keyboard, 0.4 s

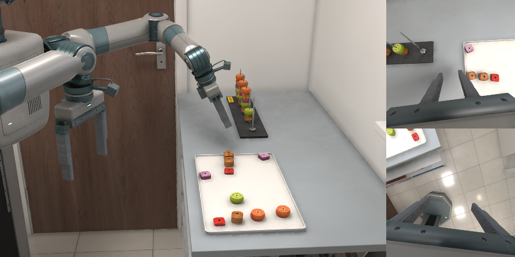R -260 569 1068, 0 100 0, -41 0 -91, 128. L 118 708 1642, 40 91 7, 17 0 -99, 47. Base. Camera 1644, 0 41 91, 100 0 0

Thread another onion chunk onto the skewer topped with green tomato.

L> a31 f15 s88 q4
